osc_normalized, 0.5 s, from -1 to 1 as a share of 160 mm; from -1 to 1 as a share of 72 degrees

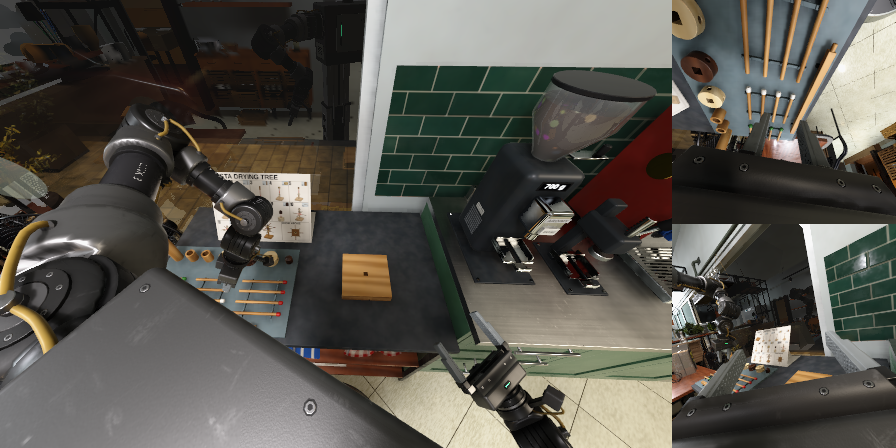R 373 -130 1092, 48 84 24, 87 -50 0, 110. L 250 474 983, -26 36 -90, -90 -43 9, 38. Base. Camera 120 37 1610, 58 31 -75, 47 -88 0

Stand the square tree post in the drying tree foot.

[0.000, 0.000, 0.000, 0.000, 0.000, 0.000, -1.00, -0.580, 0.409, -0.371, 0.054, -0.025, 0.003, 0.31, 0.000, 0.000, 0.000]
